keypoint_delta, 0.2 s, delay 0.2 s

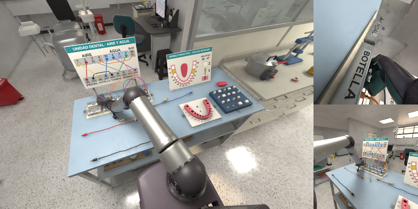R -419 744 685, -17 36 92, -99 -3 -17, 0, tips 17 37 105, 18 58 108, 7 45 63, -11 44 55, -22 42 50. Base. Camera 1604, 0 77 64, 100 0 0

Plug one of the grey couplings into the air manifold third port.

R499501500505499501496499499t500496501i500503500m500500500r500500500l500500499 B500500500
